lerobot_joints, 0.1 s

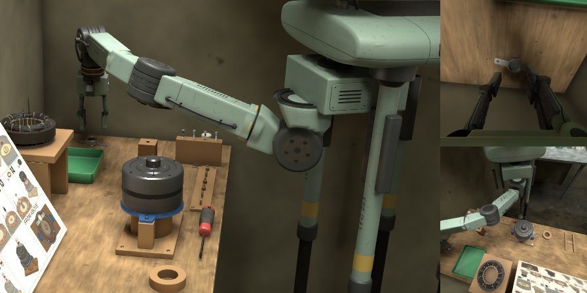R joints 28 106 99 58 69 86 -157, 576 -572 65, -3 -10 -99, 96 -29 0, 44. Torso joints 598. Base. Camera 954 1372 768, -34 -87 -36, -94 34 6
{"j1.pos": 28.0, "j2.pos": 106.3, "j3.pos": 99.4, "j4.pos": 57.8, "j5.pos": 69.0, "j6.pos": 85.6, "j7.pos": -157.5, "grip.pos": 37, "t1.pos": 597.8, "forward.pos": 0.0, "left.pos": 0.0, "turn_left.pos": 0.0}

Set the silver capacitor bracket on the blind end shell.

{"j1.pos": 29.5, "j2.pos": 105.7, "j3.pos": 100.1, "j4.pos": 55.7, "j5.pos": 69.8, "j6.pos": 87.4, "j7.pos": -151.9, "grip.pos": 37, "t1.pos": 597.8, "forward.pos": 0.0, "left.pos": 0.1, "turn_left.pos": 0.0}
